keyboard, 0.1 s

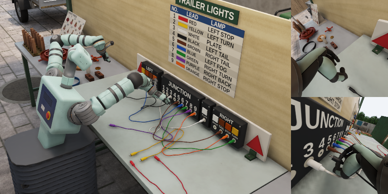R 143 1070 1775, 52 84 17, 55 -18 -81, 1, tips 15 29 89, 16 48 91, 6 38 53. L -249 927 2086, 44 90 -7, 38 -26 -89, 12, tips 15 -22 90, 14 -57 91, 5 -37 62. Base. Camera 1918, 0 50 87, 100 0 0

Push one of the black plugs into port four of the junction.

R> d5 f1 w3 x1 L> x1
